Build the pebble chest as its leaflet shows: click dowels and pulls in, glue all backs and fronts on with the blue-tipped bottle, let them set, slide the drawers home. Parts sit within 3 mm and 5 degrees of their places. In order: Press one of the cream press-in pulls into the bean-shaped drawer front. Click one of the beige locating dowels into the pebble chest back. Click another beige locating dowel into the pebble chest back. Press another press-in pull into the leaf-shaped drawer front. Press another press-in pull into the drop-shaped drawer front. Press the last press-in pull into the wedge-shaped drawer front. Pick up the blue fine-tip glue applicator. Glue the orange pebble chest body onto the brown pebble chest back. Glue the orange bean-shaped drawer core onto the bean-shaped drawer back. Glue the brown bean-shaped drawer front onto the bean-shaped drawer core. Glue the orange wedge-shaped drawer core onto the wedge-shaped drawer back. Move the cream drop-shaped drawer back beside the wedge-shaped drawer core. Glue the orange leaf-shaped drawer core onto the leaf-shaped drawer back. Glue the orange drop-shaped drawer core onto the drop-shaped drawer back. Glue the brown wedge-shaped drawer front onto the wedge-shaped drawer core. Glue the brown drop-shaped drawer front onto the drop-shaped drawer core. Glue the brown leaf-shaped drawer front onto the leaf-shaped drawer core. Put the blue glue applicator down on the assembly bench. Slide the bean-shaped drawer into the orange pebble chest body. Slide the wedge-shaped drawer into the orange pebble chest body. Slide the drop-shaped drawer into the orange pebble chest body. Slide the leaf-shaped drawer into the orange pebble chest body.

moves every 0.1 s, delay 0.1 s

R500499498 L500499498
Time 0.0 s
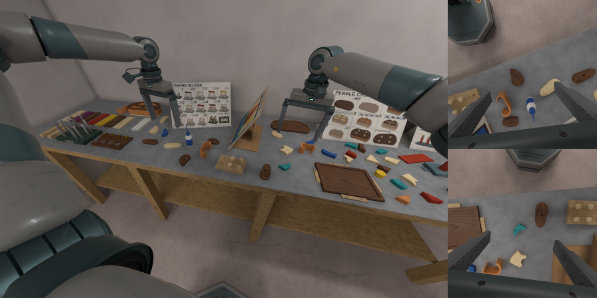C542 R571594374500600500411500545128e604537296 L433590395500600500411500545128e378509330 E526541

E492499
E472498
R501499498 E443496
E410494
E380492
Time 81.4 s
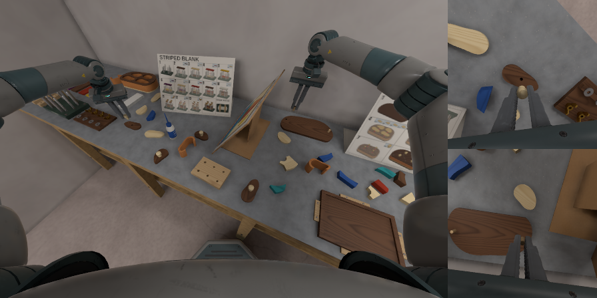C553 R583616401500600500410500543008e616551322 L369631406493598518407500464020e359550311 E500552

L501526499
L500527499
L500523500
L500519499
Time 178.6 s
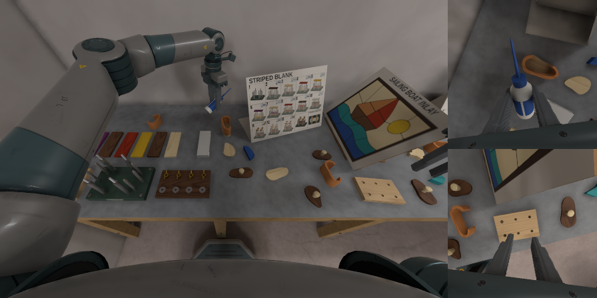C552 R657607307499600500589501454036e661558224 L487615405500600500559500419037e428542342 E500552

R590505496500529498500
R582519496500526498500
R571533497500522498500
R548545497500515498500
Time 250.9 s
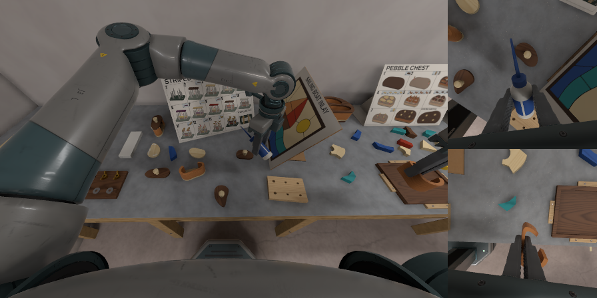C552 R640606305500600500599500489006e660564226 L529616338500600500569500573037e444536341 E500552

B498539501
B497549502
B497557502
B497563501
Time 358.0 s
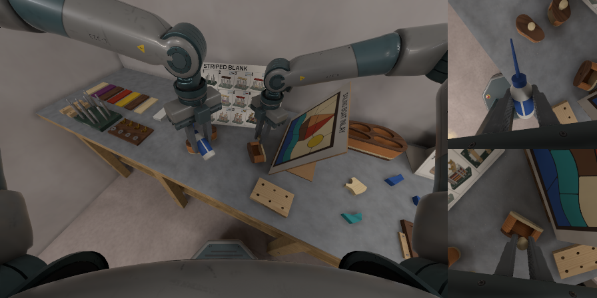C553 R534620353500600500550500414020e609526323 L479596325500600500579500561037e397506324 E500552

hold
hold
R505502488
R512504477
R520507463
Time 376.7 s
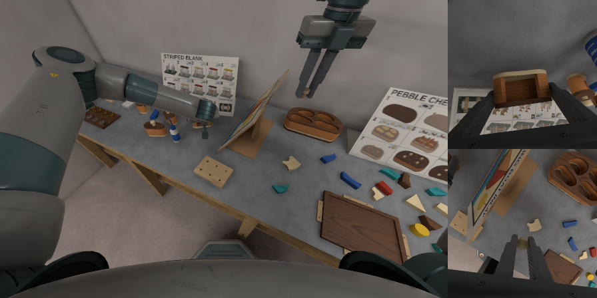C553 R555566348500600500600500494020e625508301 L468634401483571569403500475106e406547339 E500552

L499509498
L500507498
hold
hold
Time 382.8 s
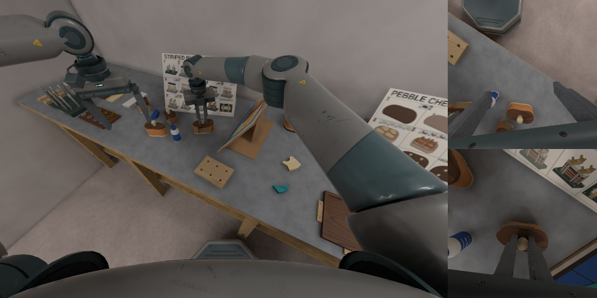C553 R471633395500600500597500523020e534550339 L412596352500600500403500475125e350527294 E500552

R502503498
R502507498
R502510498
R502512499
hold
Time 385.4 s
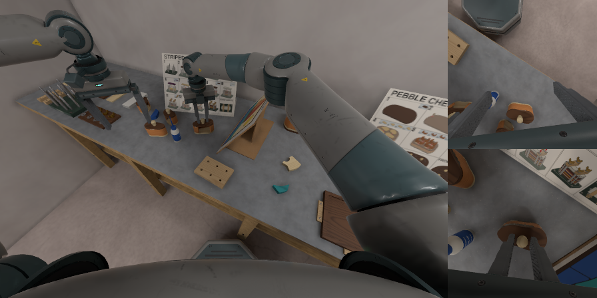C553 R471630395500600500597500523029e535549339 L412596352500600500403500475125e350527294 E500552

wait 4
R501503498
R501507498
R501508498
R501507499
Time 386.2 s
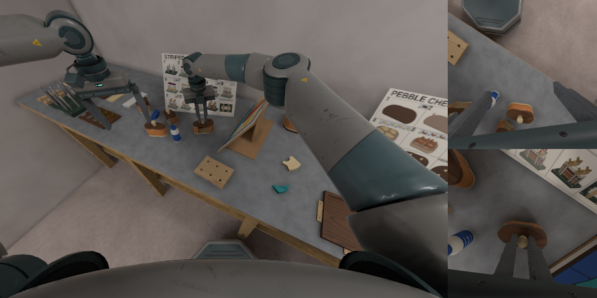C552 R471630395500600500597500523020e535549340 L412596352500600500403500475125e350527294 E500552

R501504499
R501500499
hold
R501499498
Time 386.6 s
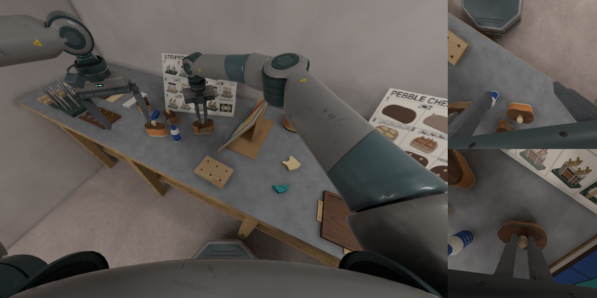C552 R471630395500600500597500523020e534549339 L412596353500600500403500475125e350527295 E500552

hold
hold
hold
R501496499
R501492499
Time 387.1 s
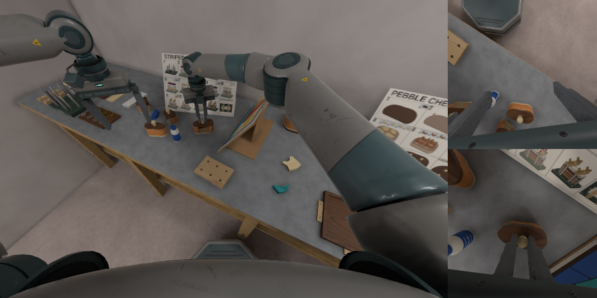C553 R471630395500600500597500523020e535549339 L412596352500600500403500475125e350527294 E500552

R501490499
R501489498
R502492498
hold
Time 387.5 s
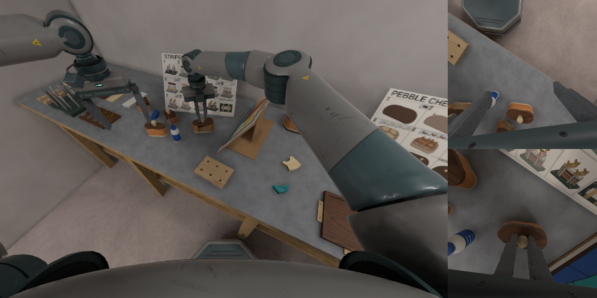C553 R471628395500600500597500523020e535547339 L412596352500600500403500475125e350527294 E500552

hold
hold
R501502499
R501505498
R501508498
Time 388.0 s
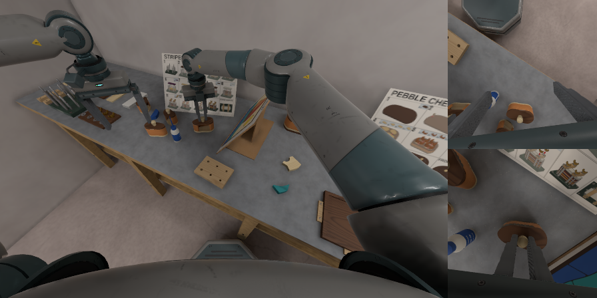C553 R471628395500600500597500523020e535547339 L412596352500600500403500475125e350527294 E500552

R501507499
R501505499
R501502499500499500511
hold
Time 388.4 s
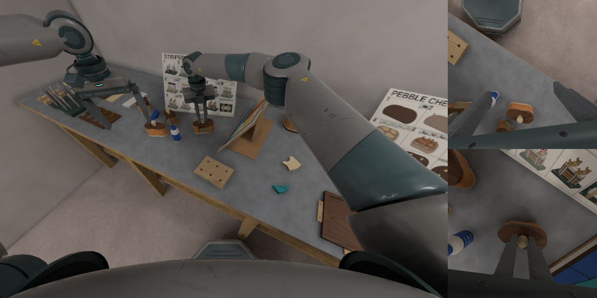C553 R471630395500600500597500524031e535549339 L412596352500600500403500475125e350527294 E500552

hold
hold
R501500498
R501504498
R501508498
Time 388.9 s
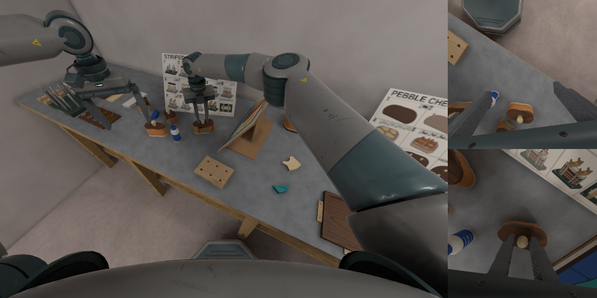C553 R471630395500600500597500524031e534549339 L412596352500600500403500475125e350527294 E500552

hold
R502504499
hold
R502499499501500500469
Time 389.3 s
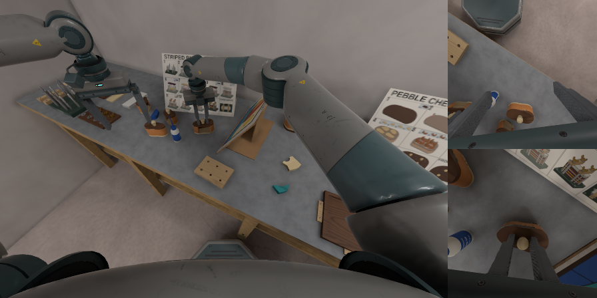C553 R471633395500600500597500524031e534550339 L412596352500600500403500475125e350527294 E500552

hold
hold
hold
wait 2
R501487498
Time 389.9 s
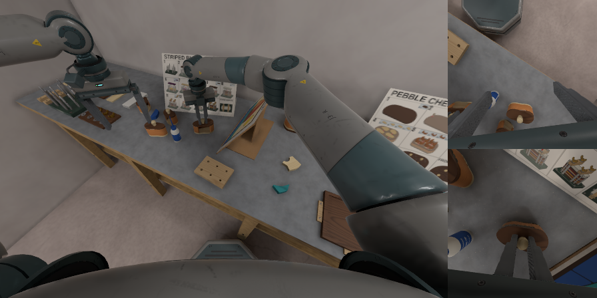C553 R471633395500600500597500524020e535550339 L412596352500600500403500475125e350527294 E500552

R502473498500500500500
R507452498500498500500
R514437498500494500500e512463498
R524426497500490500500e521456498
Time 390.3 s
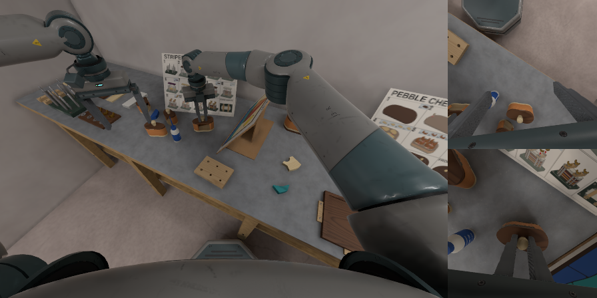C553 R471627395500600500597500525020e536546339 L412596352500600500403500475125e350527294 E500552

R533421497499486500500e528454496
R539420496499483500500
R542420497499482500500
R542420496499482500500
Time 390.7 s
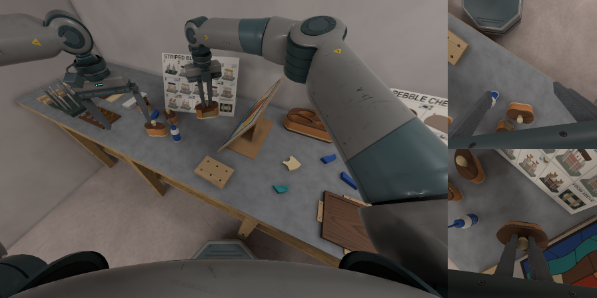C553 R480603394500600501593500537020e545531338 L412596352500600500403500475125e350527294 E500552

R542420496500482500500
R542420496500482500500
R542420496500481500500
R546422496499480500500
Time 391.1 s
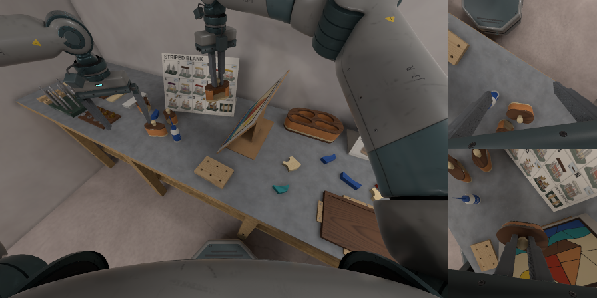C553 R492578393500600501584500555020e556518335 L411596352500600500403500475125e349527294 E500552

R551427496499478500500
R561438495500473500500
R571451495500469500500
R580466495500465499500e551487485
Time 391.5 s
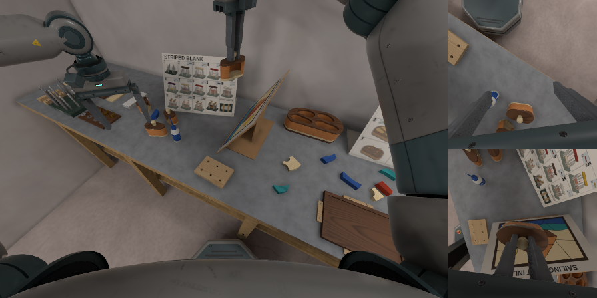C553 R507555393500600500568500573020e564508331 L411596352500600500403500475125e350527294 E500552

R586478494500463500500e555487484
R588488494500461500500e558493482
R589494494500460500500e558495479
R589497494500460500500e556501480
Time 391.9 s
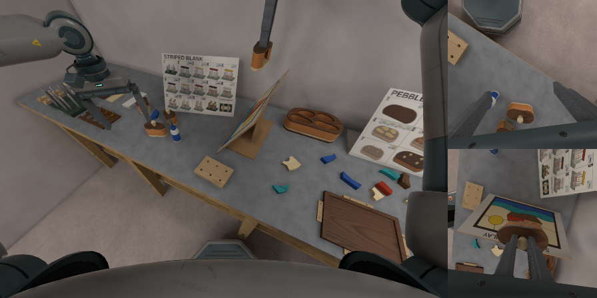C553 R536546391499600501529500596020e587503323 L411596352500600500403500475125e349527294 E500552

R590499494500460499500e552505481
R590501494500460499500e549505479
R589506494500460499500e546507479
R585517494499462500500e544513481
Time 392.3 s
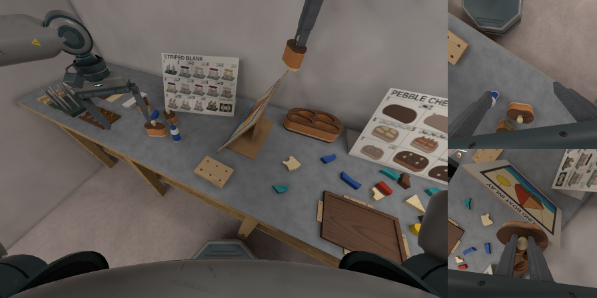C553 R564546389500600500486499599020e604504315 L411596352500600500403500475125e349527294 E500552

R580530494500464500500
R572546495500468500500
R565557496500471499500
R557566496500474499500
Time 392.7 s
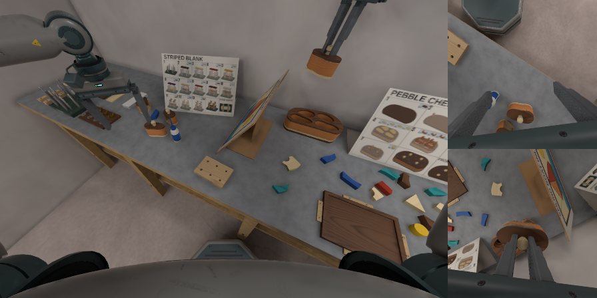C552 R586553388499600500453499588020e616510311 L411596352500600500403500475125e349527294 E500552

R551571496500477499500
R547573495500479500500
R545574496500480500500e526538489
R545573496500480500500
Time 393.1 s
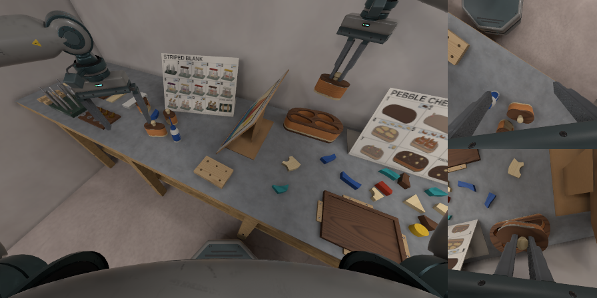C553 R604575387500600500431500572020e628523306 L411596352500600500403500475125e349527294 E500552

R544571496500480500500
R539564496500482500500
R533554497501485500500
R524540497501489500500
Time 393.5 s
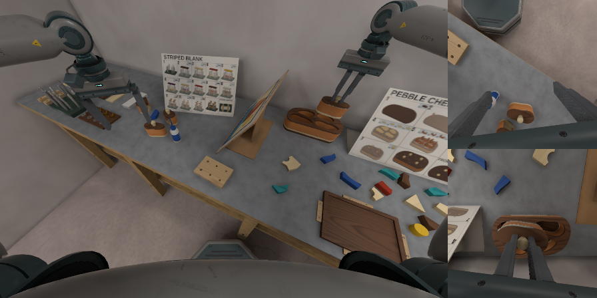C553 R617599386500600499417500556020e635534303 L411596352500600500403500475125e349527294 E500552

R517528498501493500500
R509515498
R504506498500498499500
hold
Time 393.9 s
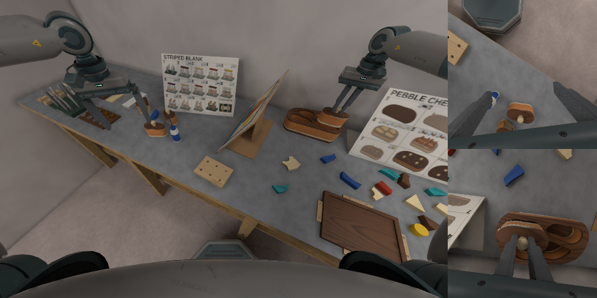C553 R624610386499600500412500547020e637540301 L411596352500600500403500475125e349527294 E500552

hold
R499499499
hold
hold
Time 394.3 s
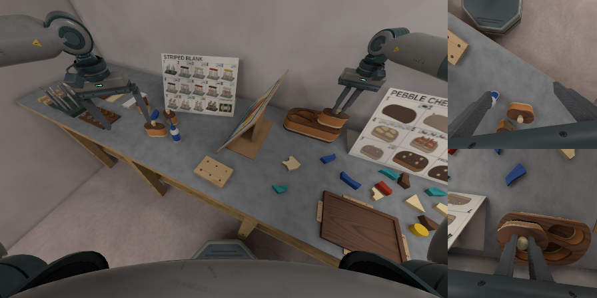C553 R625611386500600500411500546020e638540301 L411596352500600500403500475125e349527294 E500552

hold
R498499499
hold
hold
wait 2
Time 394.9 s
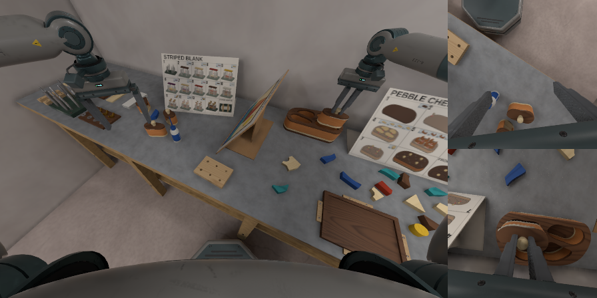C553 R624611386500600500411500546020e637540301 L411596352500600500403500475125e349527294 E500552

R498503499
R498507499
R498510499
R499509499
R499507499
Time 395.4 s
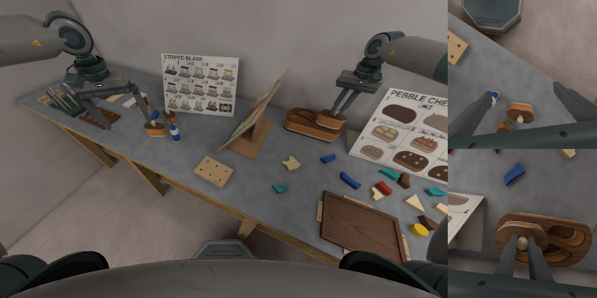C553 R624613386500600499411500546020e637541301 L411596352500600500403500475125e349527294 E500552

R499504499
R500502499
hold
hold
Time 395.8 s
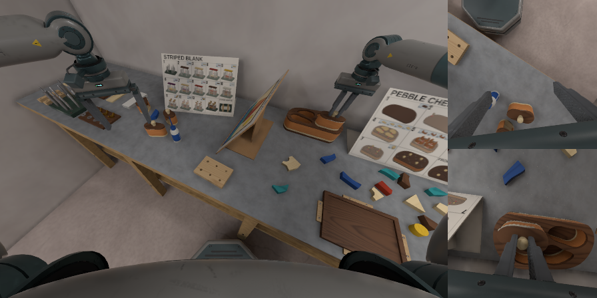C553 R624615386500600500411500546020e637542302 L411596352500600500403500475125e349527294 E500552

hold
R499499498
R499500498
R499501498
R500502498
R500502499
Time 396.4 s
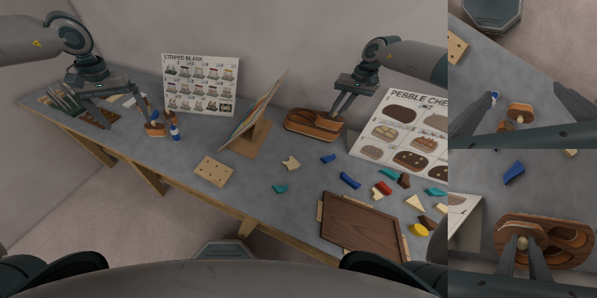C553 R624616386500600500411500546020e637542301 L411596352500600500403500475125e349527294 E500552

R500503499
R500503499
R499504499
R499505499
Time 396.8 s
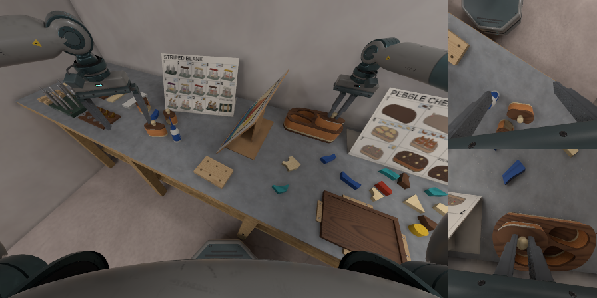C553 R624617386500600499411500546020e637543302 L411596352500600500403500475125e349527294 E500552

R499506498
R499506498
R499506498
R500506499
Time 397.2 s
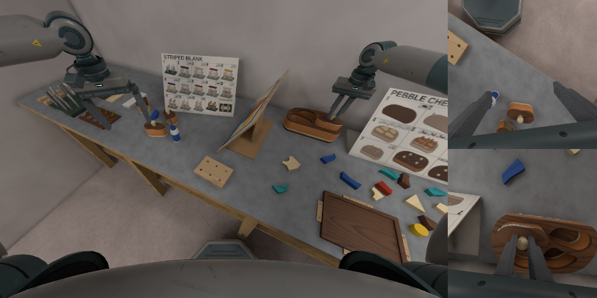C553 R623620386500600500411500546020e638544302 L411596352500600500403500475125e349527294 E500552

R500506499
R500507499
R499507498
R499507498
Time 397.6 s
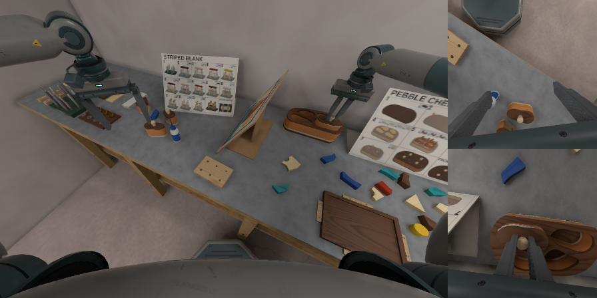C553 R624622386500600499411500546020e638545302 L411596352500600500403500475125e349527294 E500552

R499506499
R500506499
R500506499
R499506499
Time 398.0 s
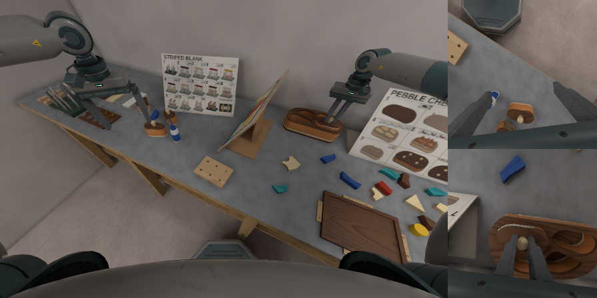C553 R624624386500600500411500546020e638546302 L411596352500600500403500475125e349527294 E500552

R499506499
R499506498
R499505499
R499505499
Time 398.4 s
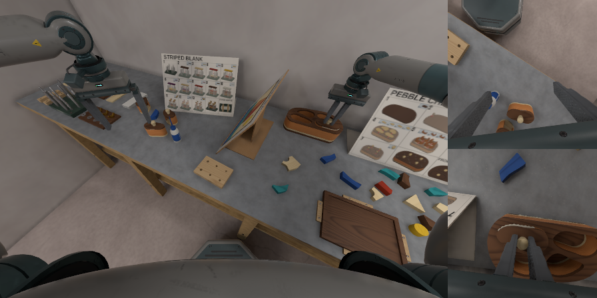C553 R623627385500600500411500546020e637547302 L411596352500600500403500475125e349527294 E500552

R500504499
R499505499
R500505499
R499505499
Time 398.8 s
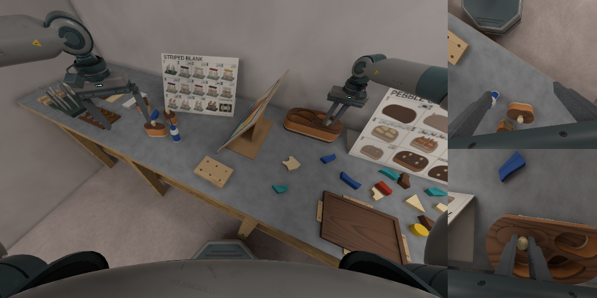C553 R624629386500600500411500546020e637548302 L411596352500600500403500475125e349527294 E500552

hold
R499501498
hold
hold
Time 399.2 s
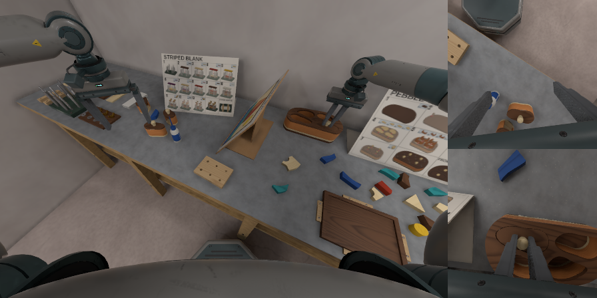C552 R624630386500600500411500546020e637549302 L411596352500600500403500475125e349527294 E500552

R500499499500500500500
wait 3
R499499499500500500512
hold
hold
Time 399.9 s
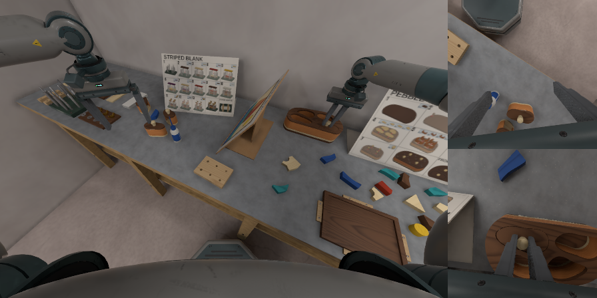C552 R624630386500600500411500546029e638549302 L411596352500600500403500475125e349527294 E500552

hold
R500498499
R500490499
R500478498
R495460498
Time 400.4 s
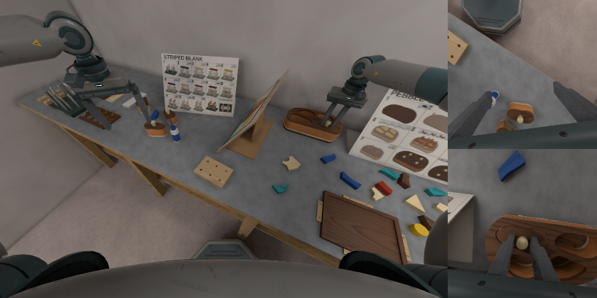C553 R624629386500600500411500546032e637548302 L411596352500600500403500475125e349527294 E500552

R488443498500499500500
R477431497500497500500
R468425497500496500500
R461424497500496500500e486465508
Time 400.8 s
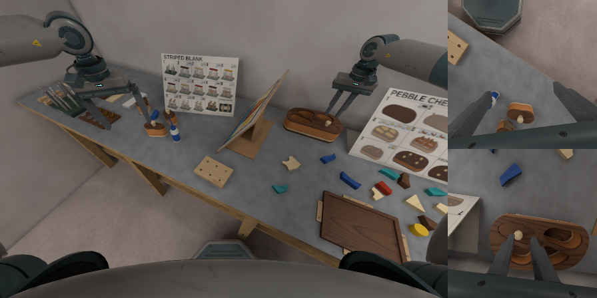C552 R619612385500600500411500545032e637543301 L411596352500600500403500475125e349527294 E500552

R458423497500496500500e482463511
R458423497500496500500e479462512
R457423496500495500500
R454425496499495500500
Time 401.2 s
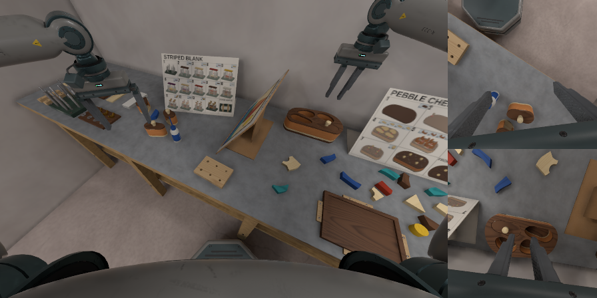C553 R607588385500600501409500541032e634531303 L411596352500600500403500475125e349527294 E500552

R449429496499494500500
R440440495499494500500
R431452495500493500500
R422467494500492500500e461476521
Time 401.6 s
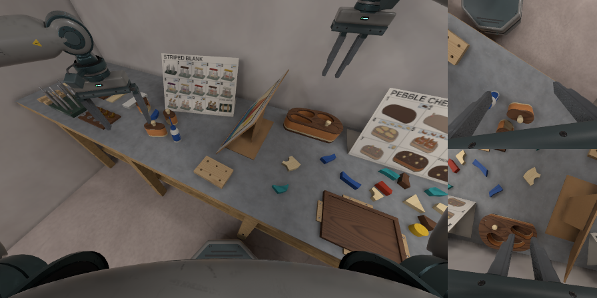C552 R590566384500600500406500535032e625520308 L411596352500600500403500475125e349527294 E500552

R418479494500491500500e458480523
R415488494500491500500e455484525
R414494494500491501500e453488526
R413499495500491501500
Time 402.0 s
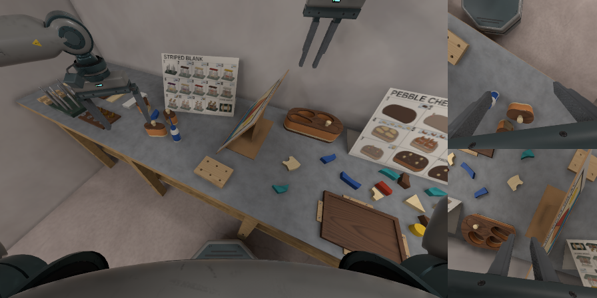C552 R564559383501600500403501526032e613513314 L411596352500600500403500475125e349527294 E500552

R414502494500491501500
R416511494500491501500
R418522494500491501500
R424536494500491501500
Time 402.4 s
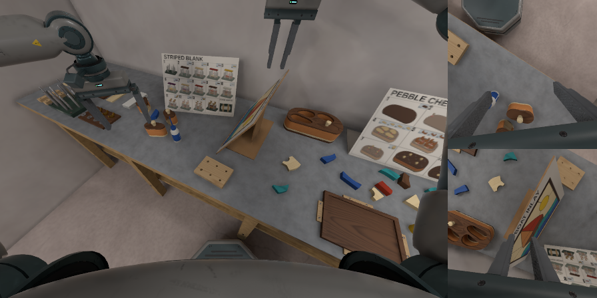C553 R537561383501600500401501517032e598510322 L411596352500600500403500475125e349527294 E500552

R431548495500492500500e455519524
R439558496500493500500e461526522
R445564496500494501500e463529521
R449567496500495501500
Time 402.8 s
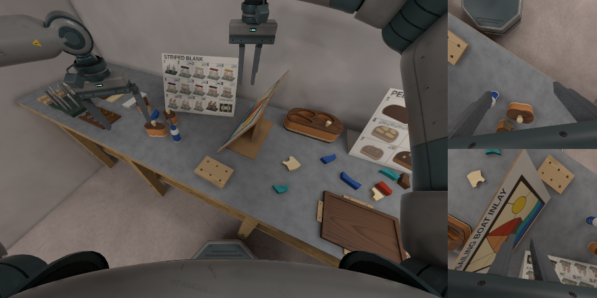C553 R515576382501600500400501508032e584515330 L411596352500600500403500475125e349527294 E500552

R453567496501495501500
R458561496501495501500
R464553496501496501500
R472540497500497501500
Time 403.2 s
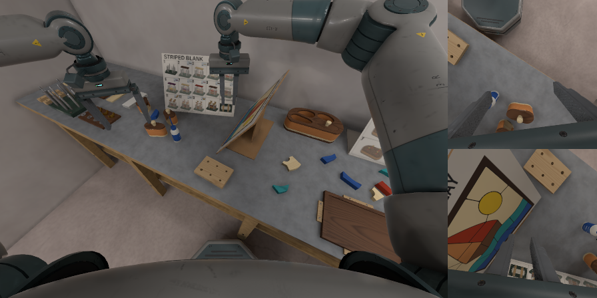C553 R500597381501600500400501502032e574526336 L411596352500600500403500475125e349527294 E500552

R481529497
R490516498
R495508498
R499502499
